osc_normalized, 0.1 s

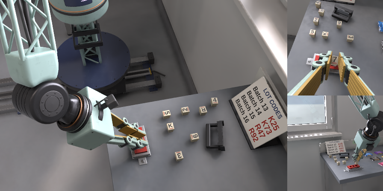R 903 119 82, 0 59 -81, 100 -1 0, 19. Camera 1250 54 836, -54 13 -83, 21 98 1

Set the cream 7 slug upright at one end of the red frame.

[0.001, 0.002, -0.012, 0.000, 0.000, 0.000, 0.86]
